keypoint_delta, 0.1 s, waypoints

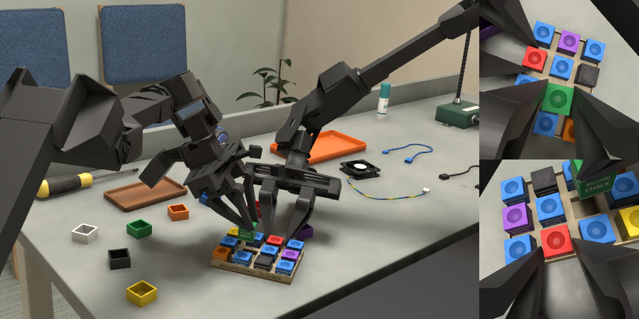R 81 425 758, -21 75 -62, -95 0 32, 25. L 32 384 726, 49 86 -14, -27 0 -96, 21. Camera 446, 2 37 93, 100 -5 0

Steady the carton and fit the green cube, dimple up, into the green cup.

R500499500502501502502501501 L461484490514500536495499520
